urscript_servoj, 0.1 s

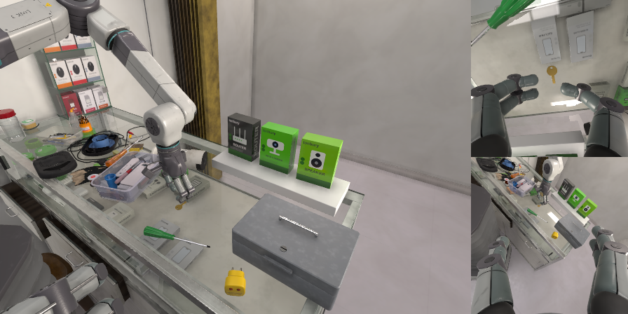R joints 12 44 19 125 -76 93 -154, 370 -221 365, 24 83 -51, 91 -1 41, 126, tips 0 -75 146, 12 74 147, -12 74 147. L joints -56 131 27 107 -80 49 164, 439 291 52, 4 1 -100, -52 85 -1, 31, tips 0 24 129, 12 -23 131, -12 -23 131. Torso joints 354. Camera 504 -313 539, 15 84 -52, 98 -17 0
servoj([0.2155, 0.7636, 0.3324, 2.1831, -1.3205, 1.6177, -2.6831]) # right
rq_move(0) # right
set_thumb([0.000, -0.075, 0.146]) # right
set_index([0.012, 0.074, 0.147]) # right
set_middle([-0.012, 0.074, 0.147]) # right
servoj([-0.9768, 2.2808, 0.4798, 1.8626, -1.3900, 0.8494, 2.8699]) # left
rq_move(193) # left
set_thumb([0.000, 0.024, 0.129]) # left
set_index([0.012, -0.023, 0.131]) # left
set_middle([-0.012, -0.023, 0.131]) # left
set_torso([0.354])

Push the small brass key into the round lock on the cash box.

servoj([0.2157, 0.7637, 0.3341, 2.1842, -1.3189, 1.6184, -2.6820]) # right
servoj([-0.9998, 2.2866, 0.4803, 1.8307, -1.3419, 0.8575, 2.9073]) # left
set_index([0.012, -0.023, 0.130]) # left
set_middle([-0.012, -0.023, 0.130]) # left
